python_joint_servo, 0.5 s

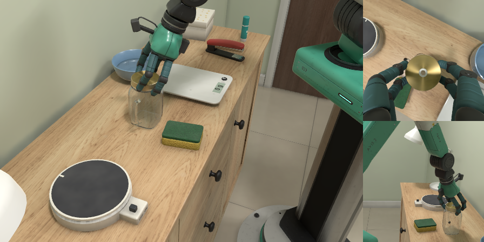R joints 14 31 115 -1 9 91, 580 -134 127, 41 -11 -91, -25 -97 0, 57, tips 19 -37 146, 18 36 146, -18 36 146, -18 -37 146. Torso joints 782. Camera 797 585 576, -32 -73 -61, -92 38 3
arm.servo_j([0.251, 0.544, 2.009, -0.011, 0.156, 1.583])
arm.gripper.move(0.057)
arm.move_thumb(0.019, -0.037, 0.146)
arm.move_index(0.018, 0.036, 0.146)
arm.move_middle(-0.018, 0.036, 0.146)
arm.move_ring(-0.018, -0.037, 0.146)
torso.move(0.782)

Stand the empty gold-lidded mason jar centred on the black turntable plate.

arm.servo_j([0.170, 0.489, 1.828, -0.011, 0.393, 1.584])
arm.gripper.move(0.043)
arm.move_thumb(0.018, -0.014, 0.141)
arm.move_index(0.018, 0.003, 0.136)
arm.move_middle(-0.018, 0.002, 0.136)
arm.move_ring(-0.018, -0.003, 0.136)
